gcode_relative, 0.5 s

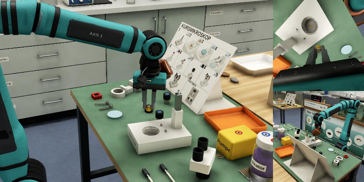R 450 -220 105, 0 1 -100, -59 81 1, 18. Camera -392 -940 685, 66 61 -43, 69 -73 1

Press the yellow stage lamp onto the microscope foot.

G91 G1 X-28.5 Y-37.0 Z-29.0 A0.2 B0.0 C-3.0 S0.2
